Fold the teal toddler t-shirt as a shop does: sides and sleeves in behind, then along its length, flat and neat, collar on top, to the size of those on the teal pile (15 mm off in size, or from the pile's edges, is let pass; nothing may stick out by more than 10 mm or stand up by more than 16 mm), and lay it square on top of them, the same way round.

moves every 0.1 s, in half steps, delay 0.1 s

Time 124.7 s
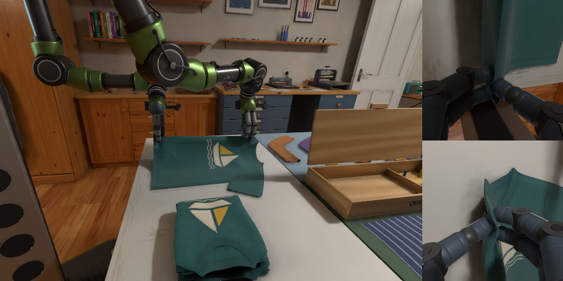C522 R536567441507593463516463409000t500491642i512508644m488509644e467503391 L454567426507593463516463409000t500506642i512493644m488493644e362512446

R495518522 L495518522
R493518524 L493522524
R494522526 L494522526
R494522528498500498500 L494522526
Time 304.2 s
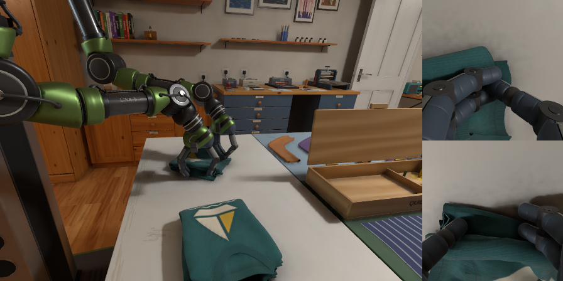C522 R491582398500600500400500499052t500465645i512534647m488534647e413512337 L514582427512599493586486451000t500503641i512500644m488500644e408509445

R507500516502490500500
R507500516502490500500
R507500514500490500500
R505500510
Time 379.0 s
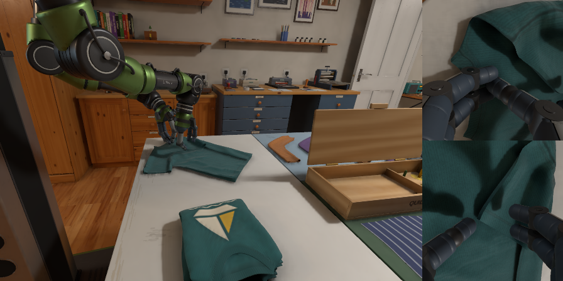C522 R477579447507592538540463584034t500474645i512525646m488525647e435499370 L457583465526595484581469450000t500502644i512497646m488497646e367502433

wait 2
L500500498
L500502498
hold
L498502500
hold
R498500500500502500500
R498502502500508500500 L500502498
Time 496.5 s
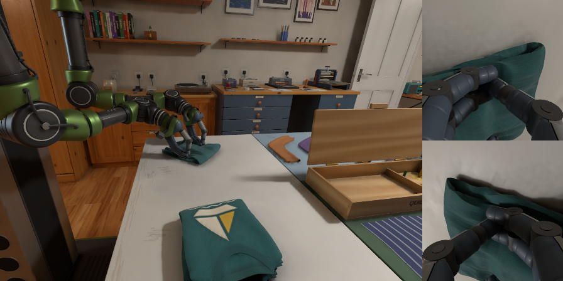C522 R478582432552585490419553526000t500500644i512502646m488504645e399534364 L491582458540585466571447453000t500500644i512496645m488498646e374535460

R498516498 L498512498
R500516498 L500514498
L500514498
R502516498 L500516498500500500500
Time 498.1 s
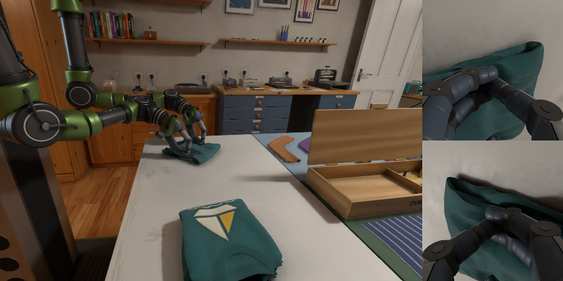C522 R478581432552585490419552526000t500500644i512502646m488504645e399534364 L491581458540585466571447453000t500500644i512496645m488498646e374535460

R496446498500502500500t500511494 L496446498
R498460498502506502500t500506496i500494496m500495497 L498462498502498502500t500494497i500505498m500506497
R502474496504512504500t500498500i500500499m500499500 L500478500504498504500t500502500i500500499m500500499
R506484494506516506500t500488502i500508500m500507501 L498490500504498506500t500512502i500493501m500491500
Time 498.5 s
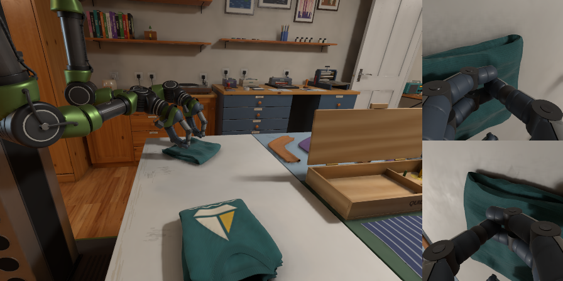C522 R478572432551585489419552527000t500500644i512502646m488504645e399534364 L491572458540585466571448453000t500500644i512496645m488497646e373535460

R507484488506518506500t500491502i500505501m500504502 L496492500504498508500t500508502i500497501m500495500
R511482481506520506500t500488502i500510501m500509501 L492492502505498510500t500513502i500491501m500489501
R515482475506522506500t500495500i500505500m500504500 L490490503507496510500t500506501i500496501m500495501
R520482467508524508500t500492500i500508500m500507500 L486490505507496510500t500510500i500491500m500491500
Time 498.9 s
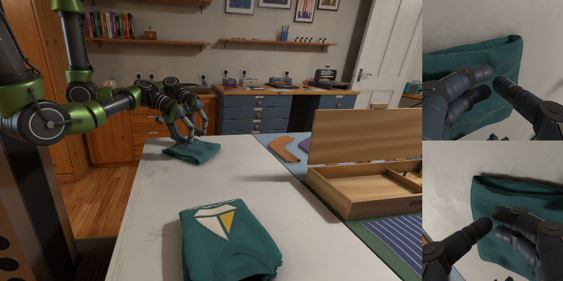C522 R479569430547587488420548537002t500490645i512509647m488509647e400534366 L490570458537588469574452452002t500510646i512491646m488491646e374535460

R526482458508524508500t500497500i500504500m500503500 L482490507509496512500t500503500i500497500m500497500
R533480450509526510500t500493500i500507500m500507500 L479490509509496512500t500509500i500491500m500491500
R539480442509526510500t500496500i500504500m500504500 L477492509509496514500t500503500i500496500m500496500
R544480433511528509500t500493500i500507500m500508500 L473492510509496514500t500509500i500490500m500491500
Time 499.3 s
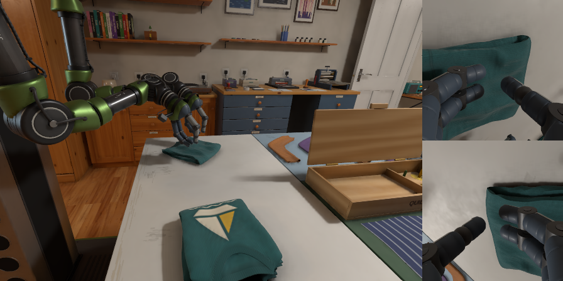C522 R484566423541590486425542550015t500483645i512516647m488515647e403533367 L488569460532591474578459452017t500518646i512484647m488483647e373535460

R548482425510528507500t500496500i500504500m500504500 L471492512509498514500t500503500i500497500m500497500
R553482417510528507500t500493500i500507500m500507500 L469492514509496514500t500509500i500490500m500490500
R557482411509528510500t500496500i500504500m500504500 L467492516509496514500t500503500i500497500m500497500
R561482406509528510500t500492500i500508500m500508500 L465492516509496514500t500510500i500490500m500490500
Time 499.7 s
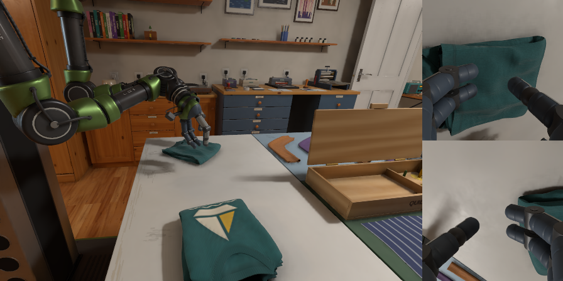C522 R492563411533593485432534565028t500477645i512522647m488522647e406533367 L483568462525595479582468452032t500525646i512476647m488476647e372535460

R562484402509528510500t500497500i500504500m500504500 L465494516509496516500t500503500i500497500m500497500
R564486396508528508500t500492500i500508500m500508500 L467496516509496516500t500510500i500490500m500490500
R566488394508530508500t500497500i500504500m500504500 L469496514509496514500t500503500i500497500m500497500
R566488394508528508500t500491500i500509500m500508500 L471496512509496514500t500510500i500490500m500490500
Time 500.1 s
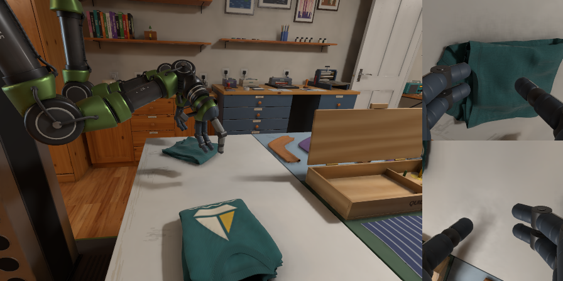C522 R504561394524596486442526577042t500470646i512529647m488529647e412532366 L477567465517597485585478453047t500533646i512468647m488468647e371534460

R564490396509528510500t500497500i500504500m500504500 L473498512509496514500t500503500i500497500m500497500
R562492398509526510500t500491500i500509500m500509500 L477498511509496514500t500509500i500490500m500490500
R560496400508526508500t500497500i500503500m500504500 L479500509509496512500
R556498405508526508500t500491500i500509500m500509500 L484500507507498512500
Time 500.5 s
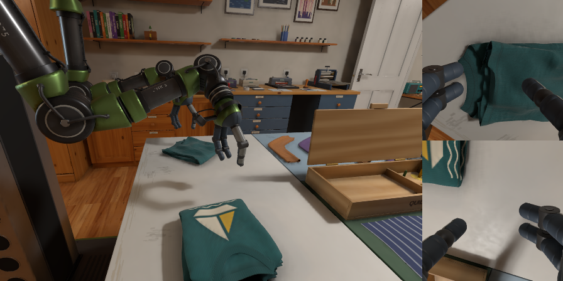C522 R515559376516598488455518587056t500463646i512536647m488536647e422530365 L472566468509599490588487454062t500540646i512461647m488461647e370534459

R553500411508524506500t500496500i500504500m500504500 L486502505507498512500
R547500417508522506500t500491500i500509500m500509500 L490502503507498510500
R544502423506522506500t500496500i500504500m500504500 L492502502507498510500
R538504432506520506500t500491500i500509500m500509500 L494502502506498508500
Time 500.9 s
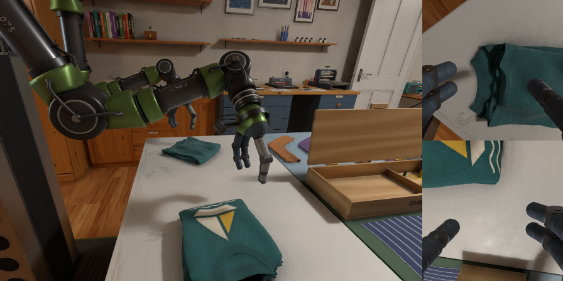C522 R525559361510599491468512594071t500455646i512543647m488543647e432526362 L470567469502600494589495455073t500545646i512455647m488455647e371534460

R534508438506520506500t500496500i500504500m500504500 L496502500504498506500
R529510446506518506500t500492500i500509500m500509500 L496502500502498504500
R523510453504516506500t500496500i500504500m500504500
R520512461504514504500t500492500i500508500m500508500
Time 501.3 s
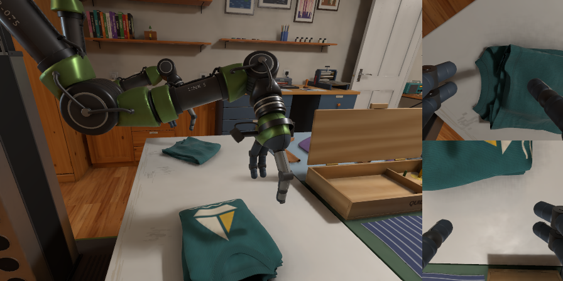C522 R532561349505600494479507598086t500448646i512551647m488551647e441522359 L469567469498600497590500456073t500546646i512455647m488455647e373535460

R514514467504512504500t500495500i500505500m500504500
R512516473504512504500t500494500i500506500m500506500
R509516477504510504500
R507516482502510502500
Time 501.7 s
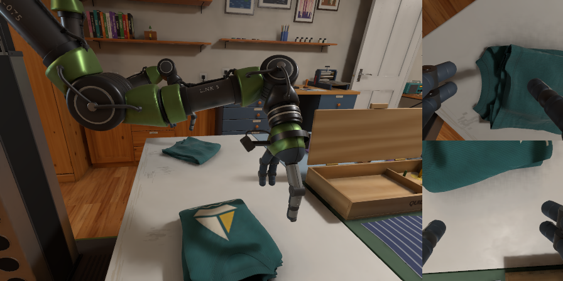C522 R535564343502600497487503599100t500441646i512558647m488558647e446519356 L469567469498600497590501457073t500546646i512455647m488455647e373535460

R503518486502508502500
R502518492502506502500
R502518494502506502500
R500518496
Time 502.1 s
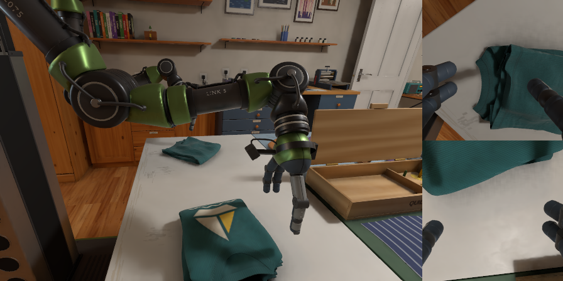C522 R537567341500600498492502600104t500439646i512560647m488560647e449517355 L469567469498600497590501457073t500546646i512455647m488455647e373535460

R500518496500504500500
R498518496
R498516498500502500500
hold
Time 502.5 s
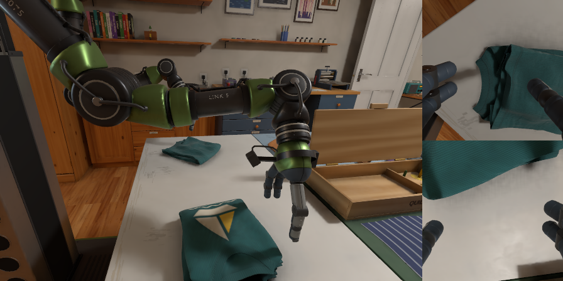C522 R537570340499600499495501600104t500439646i512560647m488560647e450516355 L469567469498600497590501457073t500546646i512455647m488455647e373535460

hold
hold
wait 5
R496504500
R496512502502500500500
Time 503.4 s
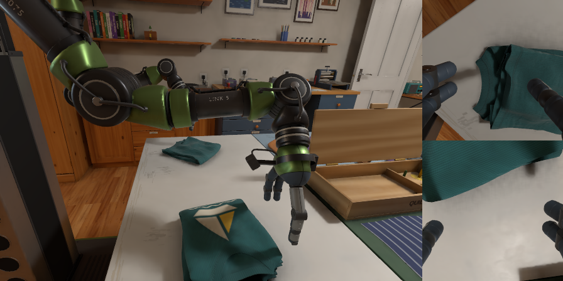C522 R537572340499600499495501600104t500439646i512560647m488560647e450516355 L469567469498600497590501457073t500546646i512455647m488455647e373535460

R496520502
R496526502
R496530502
R496532504
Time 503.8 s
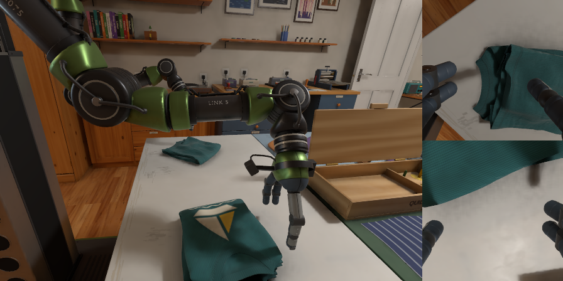C522 R537576340499600500495500600104t500439646i512560647m488560647e450516355 L469567469498600497590501457073t500546646i512455647m488455647e373535460

R496530504500500498500
R496528504
R496526502
R496522502
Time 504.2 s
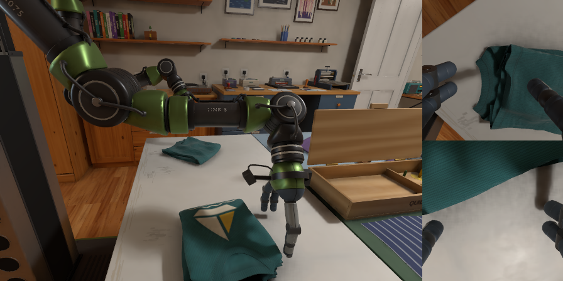C522 R536581341500600500495500600104t500439646i512560647m488560647e450516355 L469567469498600497590501457073t500546646i512455647m488455647e373535460

hold
R494504502
R492500502502500500500
R488500503
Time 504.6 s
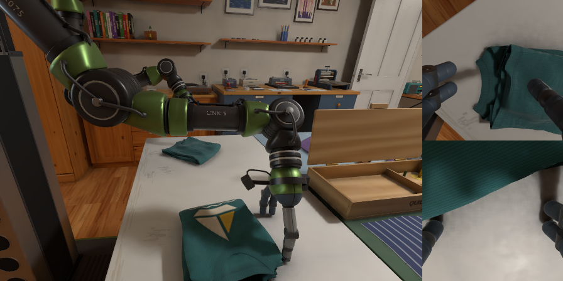C522 R536584341500600500495500600104t500439646i512560647m488560647e450516355 L469567469498600497590501457073t500546646i512455647m488455647e373535460

R488498503
R488498503
R488496503
R486498503
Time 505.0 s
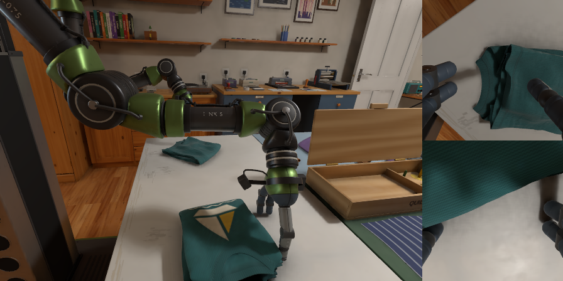C522 R534584342500600501495499600104t500439646i512560647m488560647e448518355 L469567469498600497590501457073t500546646i512455647m488455647e373535460

R486498505
R486498505
R486498505
R486498503
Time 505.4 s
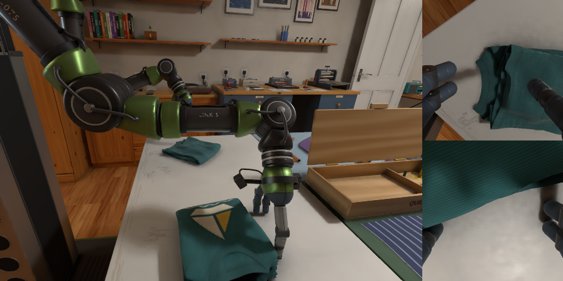C522 R532584342500600501495499600105t500439646i512560647m488560647e446519355 L469567469498600497590501457073t500546646i512455647m488455647e373535460

R488500503
R488500503
R490498503
R492498502t500501499
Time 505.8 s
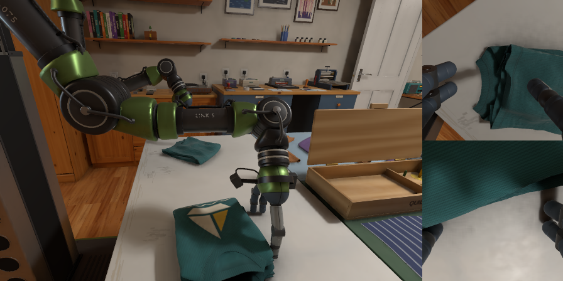C522 R530584343500600501495499600105t500438646i512560647m488560647e444520355 L469567469498600497590501457073t500546646i512455647m488455647e373535460

R494498502
hold
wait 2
R502490500t500500501
R506482502
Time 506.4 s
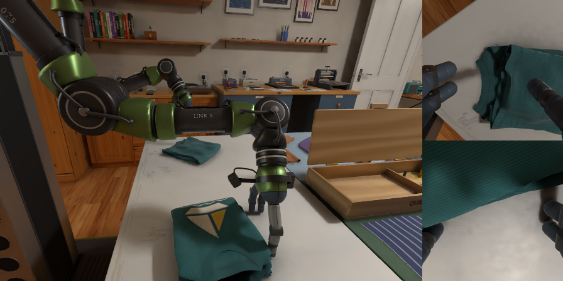C522 R530584343500600501495499600104t500439645i512560647m488560647e443521355 L469567469498600497590501457073t500546646i512455647m488455647e373535460

R506466502
R504456502
R500448500
R496448500
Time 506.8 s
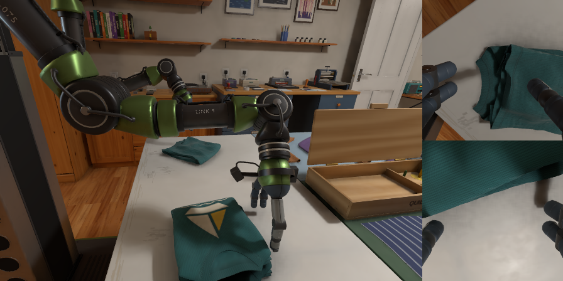C522 R531579343500600501495499600104t500439646i512560647m488560647e444520355 L469567469498600497590501457073t500546646i512455647m488455647e373535460

R492460498500498500500
R488472497
R482482495500496500500
R478484495500496500500
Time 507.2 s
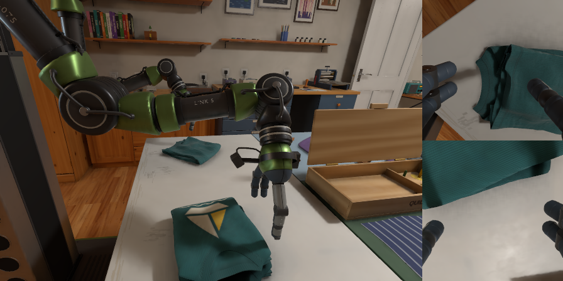C522 R530572343500600501495499600104t500439646i512560647m488560647e443521355 L469567469498600497590501457073t500546646i512455647m488455647e373535460

R467486492498496500500
R461486490498496500500
R453488487500494500500
R449490485500494500500
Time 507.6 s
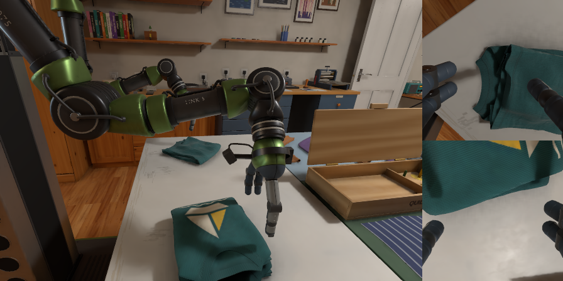C522 R525569342500600500492500600104t500439646i512560647m488560647e438524355 L469567469498600497590501457073t500546646i512455647m488455647e373535460

R443494483500494500500
R441498481500494500500
R441502481500494500500
R443504483500494500500
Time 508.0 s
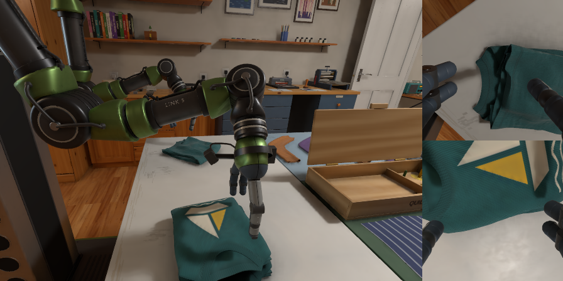C522 R516568339500600500489500599104t500439646i512560647m488560647e429528354 L469567469498600497590501457073t500546646i512455647m488455647e373535460

R449508487500494500500
R455512489500494500500
R463516490
R471518492498496500500
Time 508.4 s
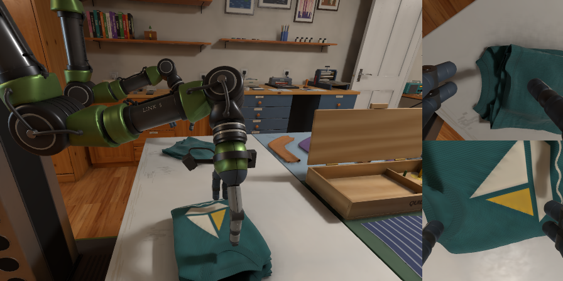C522 R507570336501600500485500599104t500439646i512560647m488560647e420531353 L469567469498600497590501457073t500546646i512455647m488455647e373535460

R480516495498496500500
R486514497
R492510498500498500500
hold
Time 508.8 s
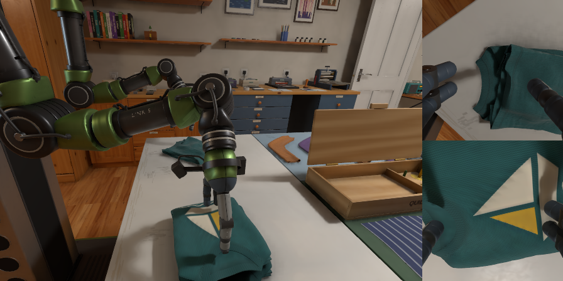C522 R503573335500600499482501598104t500439646i512560647m488560647e415532352 L469567469498600497590501457073t500546646i512455647m488455647e373535460

hold
R498498500
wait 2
R498502500
R498504500
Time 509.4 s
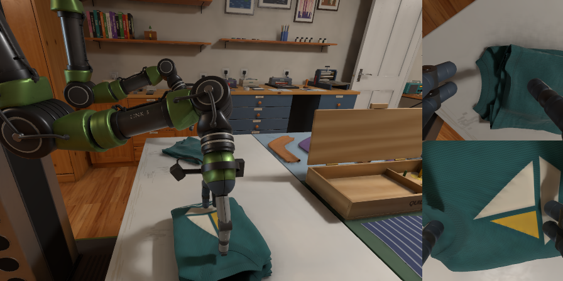C522 R503573335500600500482500598104t500439646i512560647m488560647e414533352 L469567469498600497590501457073t500546646i512455647m488455647e373535460

R498508500
R498506500
R498508500
R498510500
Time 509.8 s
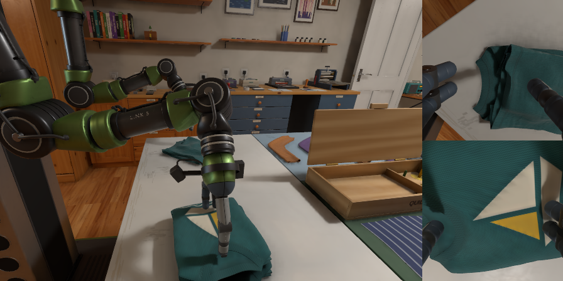C522 R503574335500600500482500598104t500439646i512560647m488560647e414533352 L469567469498600497590500457073t500546646i512455647m488455647e373535460

R498498500
Ri500499499m500499499
hold
hold
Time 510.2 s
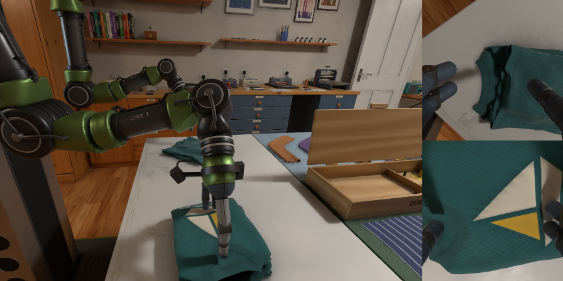C522 R503575335500600500482500598104t500439646i512560647m488560647e414533352 L469568469498600497590501457073t500546646i512455647m488455647e373535460

Ri500501500m500501500
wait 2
R498502500
R498504500
Ri500499501
hold
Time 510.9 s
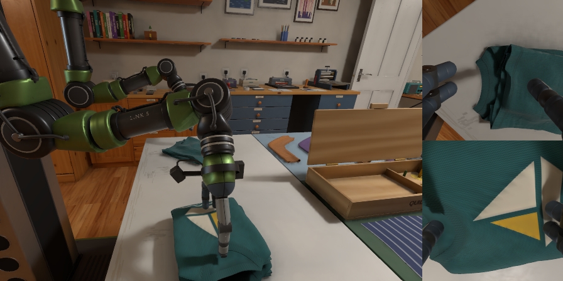C522 R503575335500600500482500598104t500439646i512561646m488561646e414533352 L469567469498600497590501457073t500546646i512455647m488455647e373535460

R498502500m500499501
hold
R498502500
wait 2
R498502500m500500499
hold
R498502502500502500500
hold
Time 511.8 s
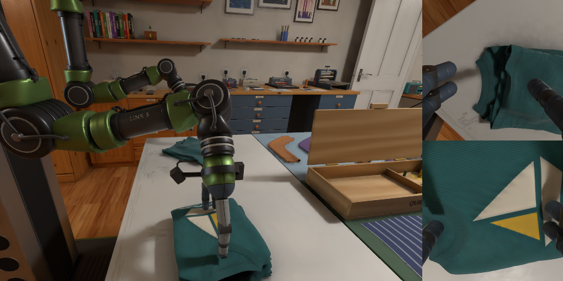C522 R503575335500600500482500598104t500439646i512560647m488560646e414533352 L469567469498600497590501457073t500546646i512455647m488455647e373535460

R498502504498504500500i500499500
R498502506498506500500m500500501
R498502506
R498502506500506498500
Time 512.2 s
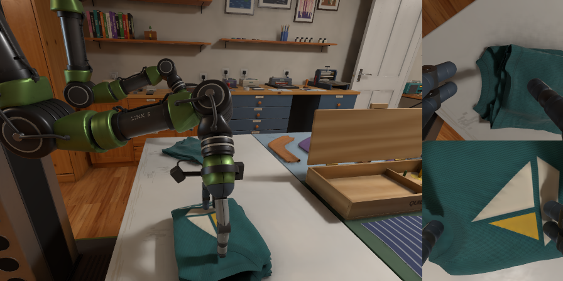C522 R503575336500600500485500599104t500439646i512559647m488560646e415532352 L469567469498600497590500457073t500546646i512455647m488455647e373535460

R498502506500506498500
R498502506498508498500
R498502506498508500500
R498502506i500501500
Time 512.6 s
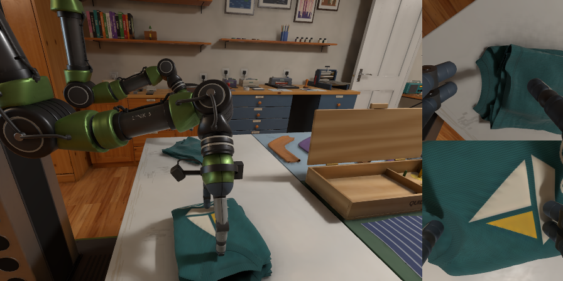C522 R503575337500600500488500599103t500439646i512559647m488560647e415532353 L469567469498600497590501457073t500546646i512455647m488455647e373535460

R498502506500506500500
R498500506500506500500i500502499m500500499
R498500506498506500500
R498500506498504500500
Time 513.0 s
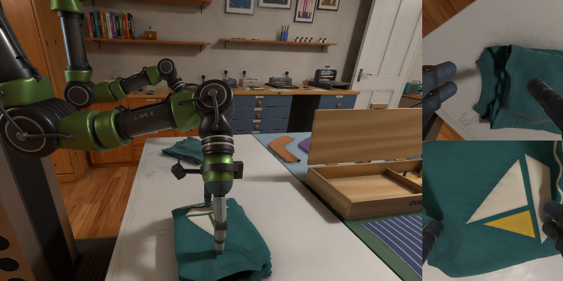C522 R503575338500600501491499600104t500439646i512560646m488560647e416532353 L469567469498600497590501457073t500546646i512455647m488455647e373535460

R498502504498504498500i500501500
hold
Ri500500501
Rm500501501
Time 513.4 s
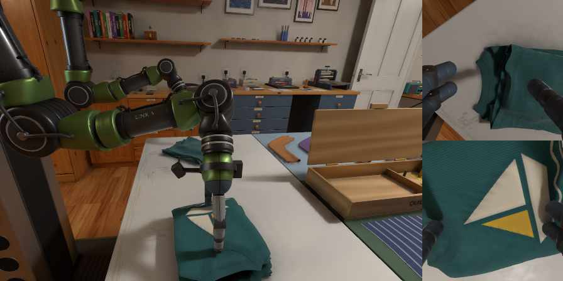C522 R503575338501600500493500600105t500439646i512561646m488560646e416532353 L469567469498600497590500457073t500546646i512455647m488455647e373535460

Ri500499501
hold
R500500500
Rm500499500
R498498500500500500500
R498490500
R498480500i500499500
R500472500
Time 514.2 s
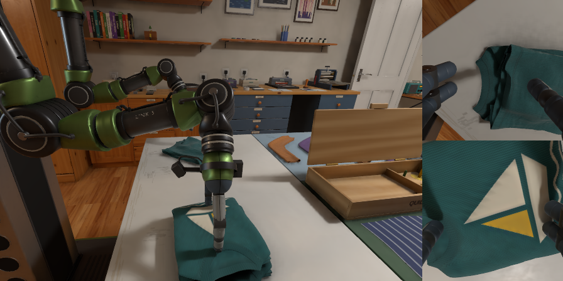C522 R503575338500600501493499600104t500439646i512560647m488560647e416532353 L469567469498600497590501457073t500546646i512455647m488455647e373535460

R500468500
R500472496498500500500
R499478490i500501500
R501484478500498500500
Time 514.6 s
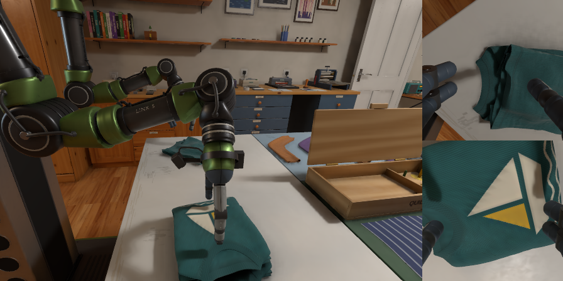C522 R503570338500600500493500600104t500439646i512559647m488560647e417532353 L469567469498600497590501457073t500546646i512455647m488455647e373535460

R504486468
R507486453500496500500
R508486439
R512488423500496500500
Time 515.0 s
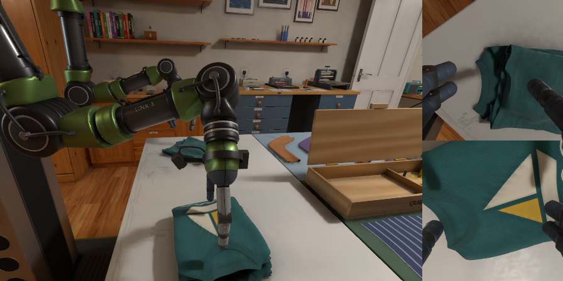C522 R504567332500600500492500600104t500439646i512560647m488560647e418532352 L469567469498600497590501457073t500546646i512455647m488455647e373535460

R515488413500496500500
R516490403500494500500
R516492401498494500500
R514496401
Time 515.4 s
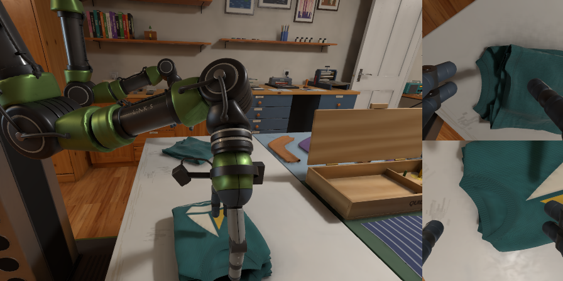C522 R507566316500600500489500599104t500439646i512560647m488560647e422530348 L469567469498600497590500457073t500546646i512455647m488455647e373535460

R514500405498496500500
R513504413500496500500
R512506423500494500500
R508510439498494498500
